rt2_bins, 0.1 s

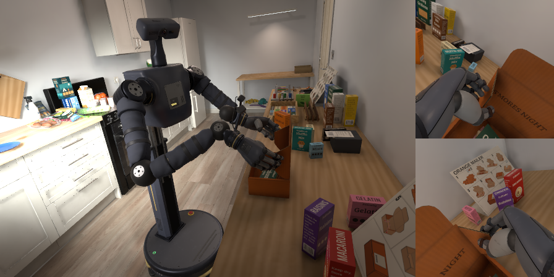R 654 -149 1027, 65 54 -54, 65 -76 1, 0, tips 14 39 123, 21 51 125, 4 52 125, -13 52 122, -27 49 109. L 583 42 1028, 77 -36 -53, -42 -91 0, 30, tips 14 -25 124, 22 -71 125, 4 -67 126, -12 -67 122, -28 -68 110. Base. Camera 842 -834 1401, -52 77 -38, 85 52 -10

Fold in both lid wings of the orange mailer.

0 128 128 128 128 128 128 255 128 128 128 128 128 128 128 128 128 128 128 128 128 128 128 128 129 128 127 127 125 156 129 125 128 128 131 128 128 131 128 128 131 128 128 127 127 128 128 128
